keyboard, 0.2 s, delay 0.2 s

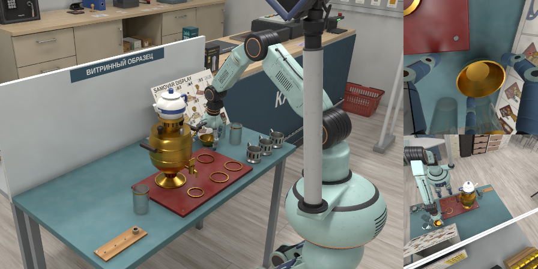R 67 859 1682, -5 99 15, -32 -16 94, 108, tips 0 -61 147, 54 31 147, -54 31 147. Base. Camera 879, 2 44 90, 100 -3 0

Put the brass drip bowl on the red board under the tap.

> x14 index -2 -1 0 middle 2 -2 0
